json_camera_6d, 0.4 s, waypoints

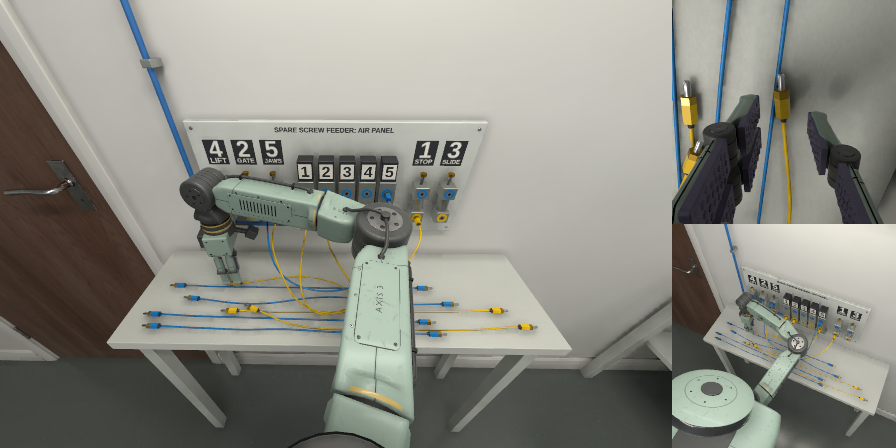R -270 123 664, -2 79 61, -12 -61 78, 35. Base. Head 0 38. Camera 561, 0 -79 -61
{"arm": {"position": [-0.270, 0.123, 0.664], "rotation": [-0.992, 0.058, -0.110, -0.123, -0.609, 0.784], "gripper": 0.035}, "base": [0.000, 0.000, 0.000], "head": [0.000, 0.661]}

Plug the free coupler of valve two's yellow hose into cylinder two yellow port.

{"arm": {"position": [-0.263, 0.145, 0.682], "rotation": [-0.986, 0.085, -0.144, -0.166, -0.605, 0.779], "gripper": 0.019}, "base": [0.000, 0.000, 0.000], "head": [0.000, 0.661]}
